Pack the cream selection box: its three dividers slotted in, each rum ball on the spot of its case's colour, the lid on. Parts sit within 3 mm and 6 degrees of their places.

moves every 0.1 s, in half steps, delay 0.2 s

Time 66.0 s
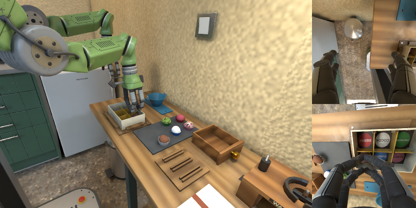C527 R480575396511599492444513582000t519494646i518506646m482507646r482494647e436510334 L436555467500600500556500417126t518574647i518426647m482426647r482574647e383497411

R603486480509500513500t500483501i500518501m500517501r500482501
R605500480507500511500t500488500r500486500
R599510481507500507500m500506500
R577518483504500504500t500499500i500502500
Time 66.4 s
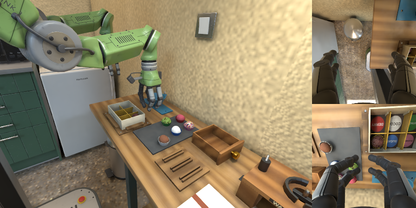C527 R500572393502600498444502583030t519477647i518522647m482522647r482478647e446508338 L437555467500600500556500417126t518574647i518426647m482426647r482574647e383497411

R545524490r500499500
R520520494
R504510498t500501500i500499500r500501500
R500500498
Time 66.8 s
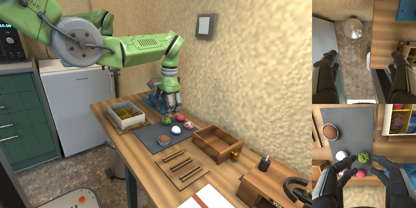C527 R512576391499600500444499583033t519476647i518524647m482524646r482476646e454507340 L437555467500600500556500417126t518574647i518426647m482426647r482574647e383497411

hold
Rm500499500
hold
hold
R498512500
